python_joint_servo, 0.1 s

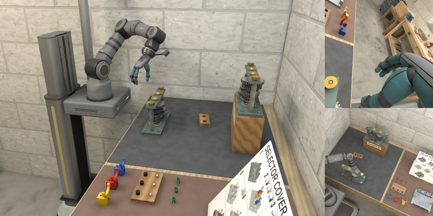R joints 115 -47 77 108 9 81 83, 343 -149 1079, 0 0 -100, -60 -80 0, 51, tips 13 7 105, 20 71 105, 5 71 105. Torso joints 555. Base. Camera 681 -1293 1478, -19 89 -41, 98 21 0
arm.servo_j([2.005, -0.822, 1.335, 1.893, 0.156, 1.421, 1.455])
arm.gripper.move(0.051)
arm.move_thumb(0.013, 0.007, 0.105)
arm.move_index(0.020, 0.071, 0.105)
arm.move_middle(0.005, 0.071, 0.105)
torso.move(0.555)
base.move(0.000, 0.000, 0.000)

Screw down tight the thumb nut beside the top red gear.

arm.servo_j([1.978, -0.779, 1.361, 1.927, 0.135, 1.272, 1.349])
arm.gripper.move(0.033)
arm.move_thumb(0.013, 0.017, 0.104)
arm.move_index(0.020, 0.065, 0.105)
arm.move_middle(0.005, 0.066, 0.105)
